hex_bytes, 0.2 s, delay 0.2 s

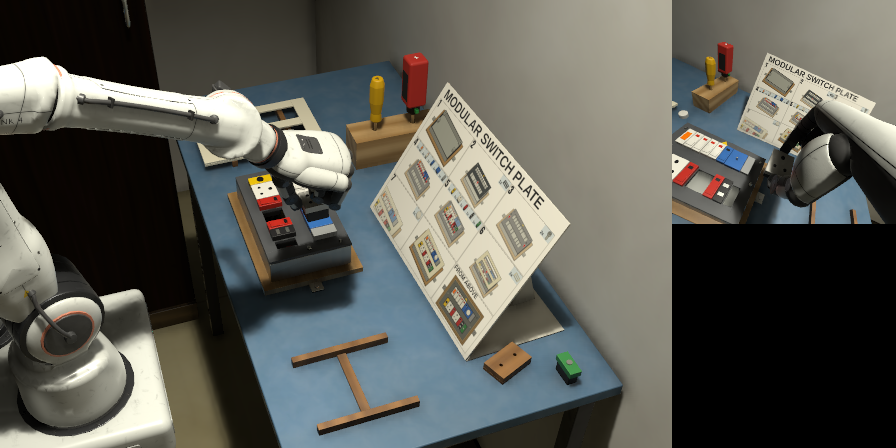R -43 941 1105, -3 97 24, 95 -5 32, 23, tips 21 36 177, 21 97 178, 9 64 89, -15 61 79, -31 60 72. Base. Camera 1155, 0 67 74, 100 1 0

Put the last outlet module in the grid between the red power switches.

98475A92B800800800F1E800800800800800800800800800800800800800800800800800800
